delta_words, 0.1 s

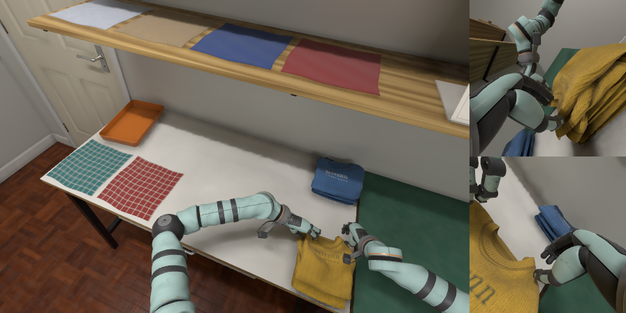R 418 767 346, 2 98 18, 11 -18 98, 20, tips 13 24 104, 18 57 105, 3 56 105. L 279 751 341, 50 87 -2, -81 47 34, 30, tips 13 -18 104, 18 -61 105, 3 -60 105. Base. Camera 1641, 4 74 67, 100 -5 0

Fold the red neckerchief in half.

R right 4 up 7 away 8 tipaway 2 ccw 1 open 9t500494501i500503500m500503500 L left 7 up 11 away 3 tipaway 1 tipleft 1 open 1t500501500i500500500m500500500 B500500500
